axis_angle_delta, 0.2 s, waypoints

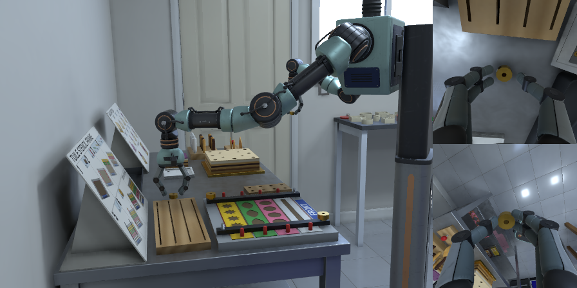R 528 -473 178, 6 0 -100, -93 -35 -6, 21, tips 0 -19 145, 12 19 147, -12 19 146. L 566 512 30, -1 0 -100, 73 68 -1, 38, tips 0 28 146, 12 -27 146, -12 -27 146. Base. Camera -262 1566 450, 51 -83 -20, -85 -52 -3

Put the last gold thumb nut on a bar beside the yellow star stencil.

right position: 0.0 0.0 0.0; rotation: 0.83 0.56 -0.01 0.2; gripper: 0.7; thumb: 0.0 1.4 -0.5; index: 0.0 -1.2 -0.4; middle: 0.0 -1.1 -0.4
left position: 0.0 0.0 -1.0; rotation: 0.04 -0.92 0.38 0.5; gripper: 3.7; thumb: 0.0 0.0 0.0; index: 0.0 0.1 0.0; middle: 0.0 0.0 0.0
base: 0.0 0.0 -0.1
